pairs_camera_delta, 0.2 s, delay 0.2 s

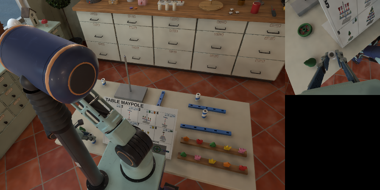R -306 244 1172, 41 29 87, 74 45 -50, 27. Base. Camera 1065, -8 -69 -72

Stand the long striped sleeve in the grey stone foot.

position x=+1 y=-68 z=-21 rotation rx=-1.3 ry=-5.4 rz=-5.4 grip=-25
